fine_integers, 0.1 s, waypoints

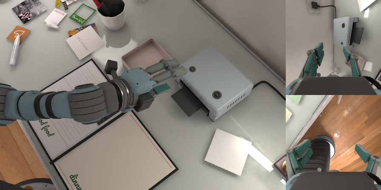R 454 -212 106, 0 0 -100, 0 -100 0, 120. L 511 430 221, 59 60 -53, -38 -38 -85, 59. Camera 543 89 848, -13 42 -90, 99 16 -7
45401,-21203,10624,31413,-1,-35,11998,51101,43020,22082,-20042,8257,-4538,5949

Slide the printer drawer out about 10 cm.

45404,-21193,6770,31414,1,-1,11999,51115,43029,18301,-20182,8147,-4540,5949
